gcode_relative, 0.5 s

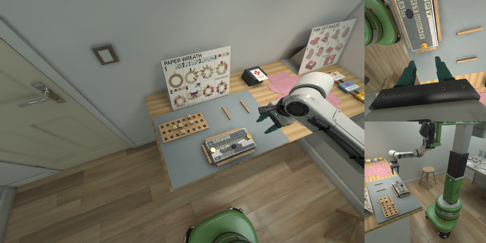R 611 -259 187, -1 0 -100, 100 -5 -1, 50. Base. Head -20 61. Camera 504 172 670, 46 -17 -87, -34 -94 0

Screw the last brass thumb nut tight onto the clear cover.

G91 G1 X0.1 Y-0.6 Z1.6
